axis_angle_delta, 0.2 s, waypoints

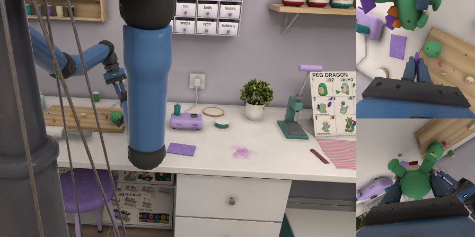R 560 15 116, 79 27 -55, -6 93 36, 71. L 665 121 132, -6 -35 -94, -45 85 -29, 12. Base. Camera -530 -437 626, 88 21 -42, 25 -97 4

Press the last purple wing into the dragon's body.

right position: -0.1 0.0 0.1; rotation: 0.25 -0.97 0.02 0.3; gripper: 6.2
left position: -2.4 -3.3 1.5; rotation: -0.62 0.78 0.12 12.9; gripper: 0.0
base: 0.0 0.0 0.0
